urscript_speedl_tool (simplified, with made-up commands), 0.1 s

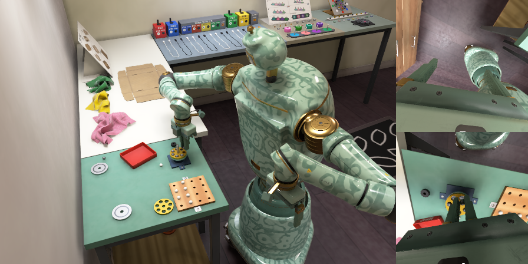R -88 848 1065, 0 100 0, 65 0 -76, 13. L 232 788 663, 7 100 4, -50 0 87, 110. Base. Camera 924, -2 59 81, 100 4 0

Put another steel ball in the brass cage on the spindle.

right: speedl(in_tool([-0.013, -0.006, 0.041, 0.00, 0.00, 0.00]), a=5)
right: rq_move(230)
left: speedl(in_tool([0.000, 0.000, 0.000, 0.00, 0.00, 0.00]), a=5)
left: rq_move(0)
set_base([0.000, 0.000, 0.00])
